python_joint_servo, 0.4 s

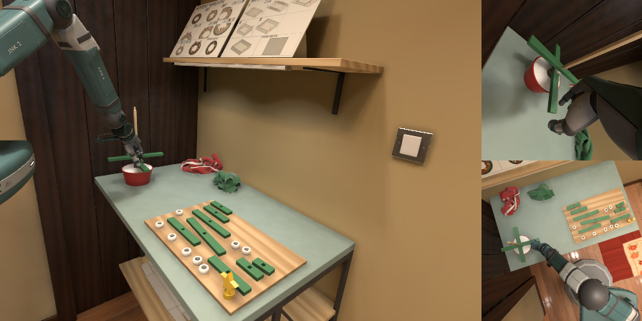R joints -53 42 111 -14 -29, 407 461 146, 31 -7 -95, 24 97 1, 22, tips 15 21 124, 15 73 126, 6 44 74. Torso joints 756. Base. Camera 413 -659 520, 35 88 -30, 93 -35 8
arm.servo_j([-0.931, 0.734, 1.932, -0.242, -0.502])
arm.gripper.move(0.022)
arm.move_thumb(0.015, 0.021, 0.124)
arm.move_index(0.015, 0.073, 0.126)
arm.move_middle(0.006, 0.044, 0.074)
torso.move(0.756)
base.move(0.000, 0.000, 0.000)

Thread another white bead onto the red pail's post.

arm.servo_j([-0.806, 0.727, 1.982, -0.226, -0.182])
arm.move_middle(0.006, 0.044, 0.075)
